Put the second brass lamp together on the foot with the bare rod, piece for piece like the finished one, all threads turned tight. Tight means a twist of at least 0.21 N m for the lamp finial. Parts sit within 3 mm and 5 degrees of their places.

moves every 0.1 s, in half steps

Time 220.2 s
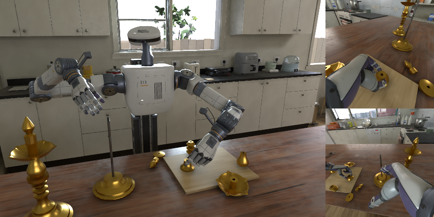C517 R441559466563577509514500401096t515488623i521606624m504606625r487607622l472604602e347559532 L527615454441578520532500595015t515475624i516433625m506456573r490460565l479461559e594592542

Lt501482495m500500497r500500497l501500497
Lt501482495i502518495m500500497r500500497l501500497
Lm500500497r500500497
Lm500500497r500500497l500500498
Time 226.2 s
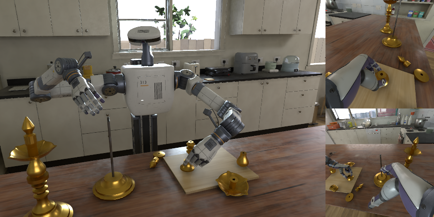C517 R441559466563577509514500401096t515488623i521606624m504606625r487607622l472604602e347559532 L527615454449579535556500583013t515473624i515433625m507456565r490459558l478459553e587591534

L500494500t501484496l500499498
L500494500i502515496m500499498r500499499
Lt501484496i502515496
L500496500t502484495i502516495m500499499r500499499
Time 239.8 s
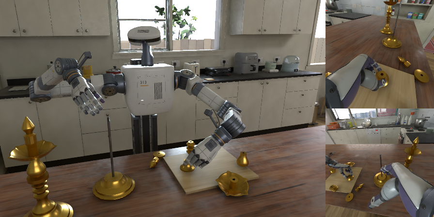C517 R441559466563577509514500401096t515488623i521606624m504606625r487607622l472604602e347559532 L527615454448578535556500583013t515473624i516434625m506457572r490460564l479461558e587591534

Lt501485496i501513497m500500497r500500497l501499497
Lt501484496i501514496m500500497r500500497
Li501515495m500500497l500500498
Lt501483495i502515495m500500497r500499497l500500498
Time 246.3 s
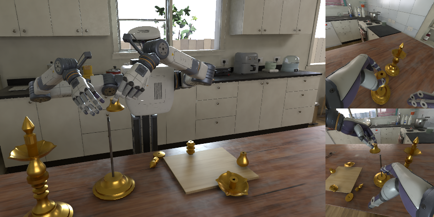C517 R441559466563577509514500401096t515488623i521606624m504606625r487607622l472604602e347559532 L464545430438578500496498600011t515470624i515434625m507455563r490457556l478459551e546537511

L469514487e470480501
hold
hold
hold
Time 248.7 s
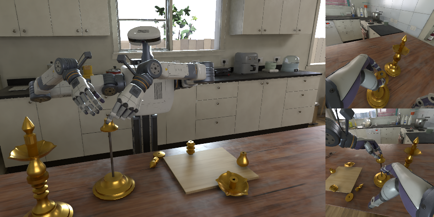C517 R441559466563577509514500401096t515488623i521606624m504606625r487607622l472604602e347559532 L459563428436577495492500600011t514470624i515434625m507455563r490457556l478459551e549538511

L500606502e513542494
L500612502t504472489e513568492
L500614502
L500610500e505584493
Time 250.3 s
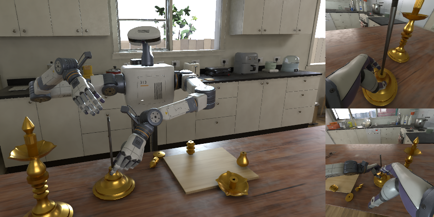C517 R441559466563577509514500401096t515488623i521606624m504606625r487607622l472604602e347559532 L459606428436577495492500600025t515480624i515424625m507456565r490458557l478459552e551564509

Li500501500m500500506l500501503
L510490500m500500505r500500502l500500502
L529474503m500500504
L554458507t500505500i500495500l501500502
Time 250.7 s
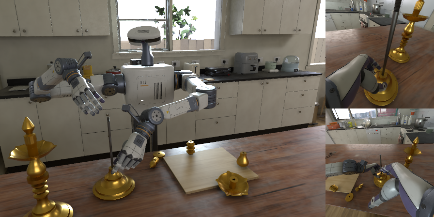C517 R441559466563577509514500401096t515488623i521606624m504606625r487607622l472604602e347559532 L461604428436577495492500600029t515484624i515423625m507456573r490459562l478460557e553563510

L573448512500502500500r500500502e570470518
L581456523500510500500i500496500l500500502e579474523
L581478537500524500500r500500502l500500502e584490530
L579502547500536500500
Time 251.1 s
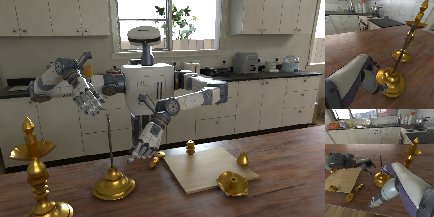C517 R441560466563577509514500401096t515488623i521606624m504606625r487607622l472604602e347560532 L476597433437577499499501600036t515488624i515418625m507456574r490459564l478461559e568559514

L576510550500540500500r500501501
L574516554500540498500r500501501
L576514554500540498500
L574516554500542500500
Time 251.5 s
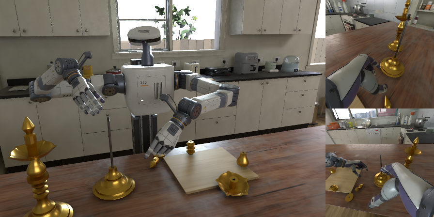C517 R441559466563577509514500401096t515488623i521606624m504606625r487607622l472604602e347559532 L491599444439578515525501597037t515489624i515418625m507456574r490460566l478461559e582566522

L577518556500542500500
L577518556500542500500
L574516554500540498500e534520533
L575516556502540498500
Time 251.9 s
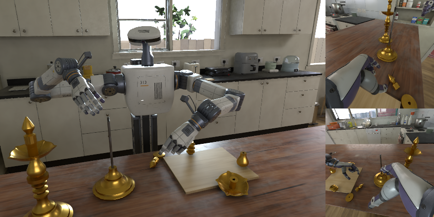C517 R441559466563577509514500401096t515488623i521606624m504606625r487607622l472604602e347559532 L506602455446578530550502586037t515489624i515418625m507456574r490460566l478461559e590573530

L575516556502540498500
L574516554502542500500
L572516554502542500500
L572518554500540498500
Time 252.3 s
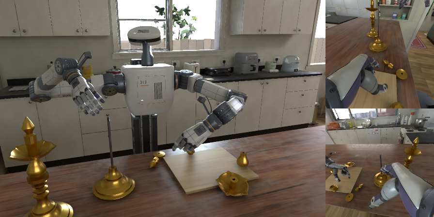C517 R441559466563577509514500401096t515488623i521606624m504606625r487607622l472604602e347559532 L521605467457579544572501570037t515489624i515418625m507456574r490460566l478461559e595576535

L570516555500538498500e517502517
L563516548502534498500e515496516
L551512538502528498500
L532508523502520500500
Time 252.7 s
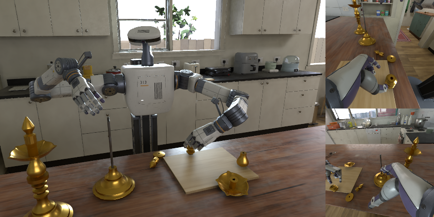C517 R441559466563577509514500401096t515488623i521606624m504606625r487607622l472604602e347559532 L534608477469580552586500552037t515489624i515418625m507456574r490460566l478461559e598576538

L514504512
hold
L500500500
hold
L498502500
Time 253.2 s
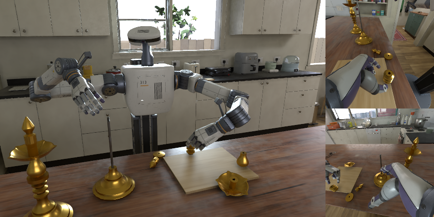C517 R441559466563577509514500401096t515488623i521606624m504606625r487607622l472604602e347559532 L536608478471579554588500548037t515489624i515418625m507456574r490460566l478461559e598576539

L493514509
L489528518t500499500
L490536524t501492500i501507500
L490534524t500497500i500503500
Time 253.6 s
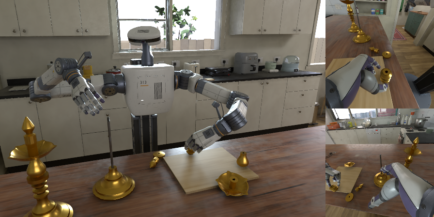C517 R441559466563577509514500401096t515488623i521606624m504606625r487607622l472604602e347559532 L534613482471579554588500548031t515485624i515422625m507456574r490460566l478461559e599579541

L491530520t501490499i501510499m500500499r500500499l501500499
L491524516t500502500i500498500m499500500r500500501l501500500
L494516511
L497506505r500500501
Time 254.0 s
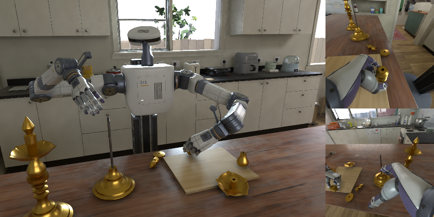C517 R441559466563577509514500401096t515488623i521606624m504606625r487607622l472604602e347559532 L533617485471579554588500548031t515485624i515421625m506456574r490460566l479461559e600581543

Lm500500501
Lt500495500i500505500
Lt500494500
hold
Lt500496500i500505500
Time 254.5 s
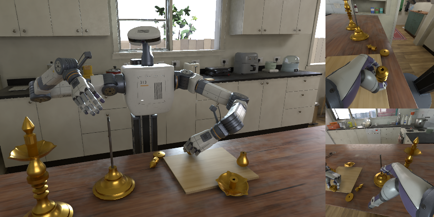C517 R441559466563577509514500401096t515488623i521606624m504606625r487607622l472604602e347559532 L533618485471579554588500548025t515481624i516425625m506456574r490460566l479461559e600581543

Lt500497500i500505500
Lt500497500i500505500
Lt500496500i500505500
Lt500496500i500505500
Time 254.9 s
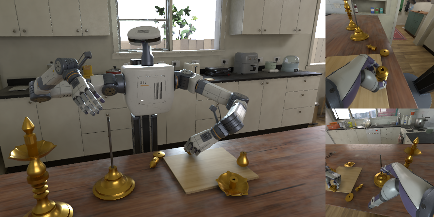C517 R441559466563577509514500401096t515488623i521606624m504606625r487607622l472604602e347559532 L533617485471579554588500548019t515477624i516431626m506456574r490460566l479461559e600581543

Lt500499500i499500500
Lt500494499i500508498m500500499r500500499l500500499
Lt501488497i501513496m500500497r500500497l500500497
Lt501485496i502516495
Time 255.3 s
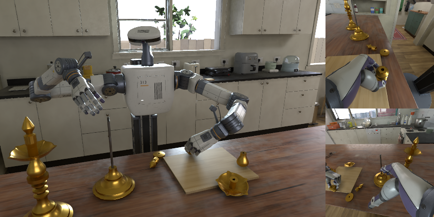C517 R441559466563577509514500401096t515488623i521606624m504606625r487607622l472604602e347559532 L533618485471579554588500548014t514474624i515435624m506456572r490460564l479460558e600581543

Lt502484496i502515496m500500497r500500497
Lt502485496m500500497r500500497l501500498
Lt502485496i502514496m500500497l501499498
Lt503483496i503515496m500500497r500500497l500500498
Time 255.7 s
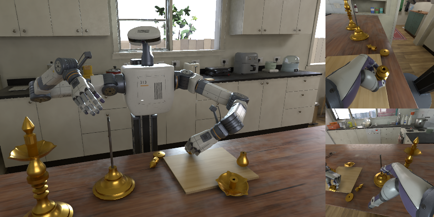C517 R441559466563577509514500401096t515488623i521606624m504606625r487607622l472604602e347559532 L533618485471579554588500548012t514473624i515436625m506456569r491460561l479460555e600581543

Li503516495m500500497r500500497l500500498
Lt503482495m500500497l500500498
Lt503482495i502518494m500500497r500499497l500499498
Lt503481495m500500497l500499498
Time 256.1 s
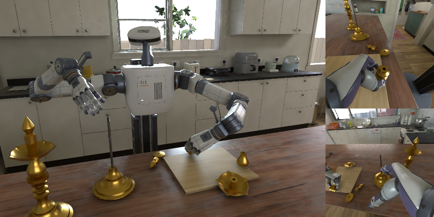C517 R441559466563577509514500401096t515488623i521606624m504606625r487607622l472604602e347559532 L533618485471579554588500548012t515472624i516436625m506456565r491460558l479460552e600581543

Lt503481494i502519494
Lt503480494m500499498r499499499l500499499
L500496500
L500488500500498500500r499499499
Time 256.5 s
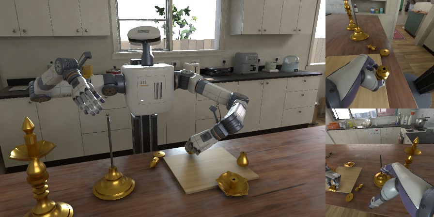C517 R441559466563577509514500401096t515488623i521606624m504606625r487607622l472604602e347559532 L533617485471579554588500548012t515472624i515436625m506455563r490459556l478458551e600581543

L500472500500492500500r500498499
L502452500500488500500
L493430493500482500500t503479494i504521493e518464509
L477412482500476500500t503476492i504523491
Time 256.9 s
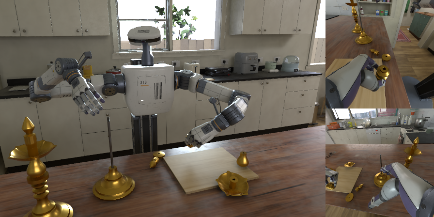C517 R441559466563577509514500401096t515488623i521606624m504606625r487607622l472604602e347559532 L532609484467579551584500554012t515472624i515436625m506455563r490457556l478458551e602578545

L458410469500470500500t503475491i504524490
L442416455500468500500
L432424449500470500500
L428424446500470500500
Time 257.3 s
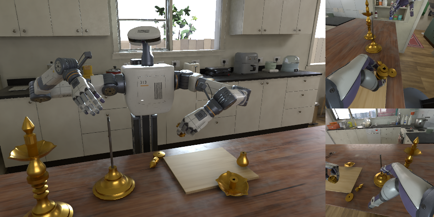C517 R441559466563577509514500401096t515488623i521606624m504606625r487607622l472604602e347559532 L520591474456579543569500572011t515472624i515436625m506455563r490457556l478458551e601570540

L428426446500470500500e470456458
L428426448500470500500e469446459
L428426448498470502500
L428424448498470502500
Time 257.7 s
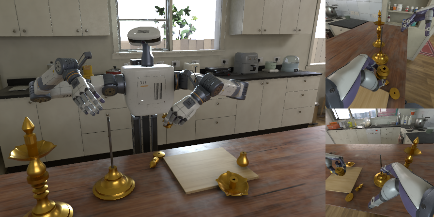C517 R441559466563577509514500401096t515488623i521606624m504606625r487607622l472604602e347560532 L505576463448579533553500585011t515472624i515436625m506455563r490457556l478458551e594561531

L428426446500470500500
L428426446500468500500
L428426446500468500500e446430467
L428424448500468500500
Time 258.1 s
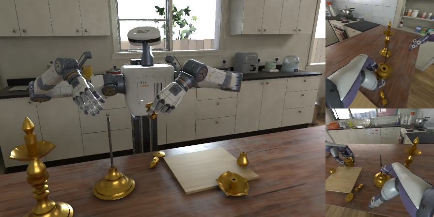C517 R441559466563577509514500401096t515488623i521606624m504606625r487607622l472604602e347559532 L493564453443579523537499593011t515472624i515436625m506455563r490457556l478458551e584549523

L428424447498470500500
L428426447498470500500
L426432446500468500500
L423442442500468500500e405438480
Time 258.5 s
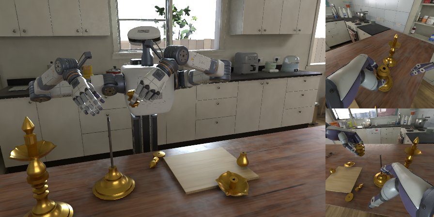C517 R441559466563577509514500401096t515488623i521606624m504606625r487607622l472604602e347559532 L476548441439579510514499599011t515472624i515436625m506455563r490457556l478458551e568536517

L421466441500468500500e399452481
L421496441498470500500e400470483
L430518449498474500500
L448524460498480500500
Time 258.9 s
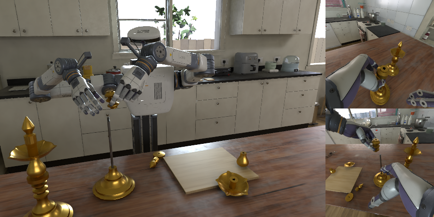C517 R441560466563577509514500401096t515488623i521606624m504606625r487607622l472604602e347559532 L462547431438579499498499600011t515472624i515436625m506455563r490457556l478458551e549529514

L469516475500486500500
hold
hold
L502498502
